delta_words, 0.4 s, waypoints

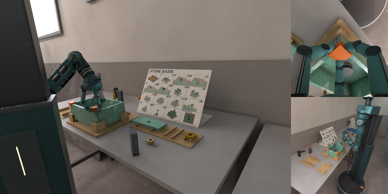R -258 249 771, 1 100 -3, -90 2 44, 25, tips 0 -20 151, 19 11 151, -18 10 152. Base. Camera 383, -2 26 96, 100 7 0

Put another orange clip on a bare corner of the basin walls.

R down 12 near 1 close 14t500528484i464483474m537480471 B500500500
